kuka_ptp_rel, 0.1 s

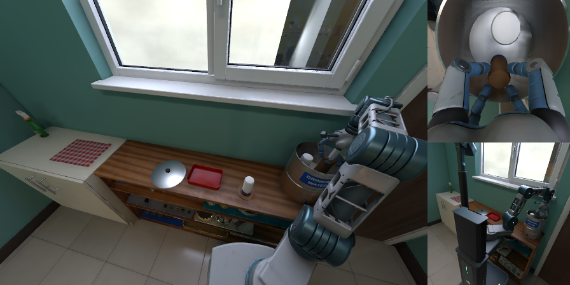R joints 42 -11 16 84 1 80 13, 522 -319 266, 0 0 -100, 71 -71 0, 52, tips 0 -36 157, 35 0 157, 0 35 157, -36 0 157. Torso joints 589. Base. Camera 23 173 768, 73 8 -67, 11 -99 0

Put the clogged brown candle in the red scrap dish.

PTP_REL {A1 0.62, A2 -0.75, A3 0.16, A4 -0.12, A5 -0.12, A6 0.03, A7 10.45}
